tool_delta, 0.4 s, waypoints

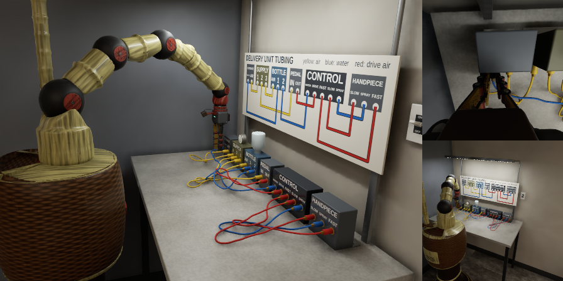R 46 450 1587, 0 100 0, 33 0 -95, 13. Base. Camera 516, 0 26 97, 100 -2 0

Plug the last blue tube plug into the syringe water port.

R518500498500501500487 B500500500
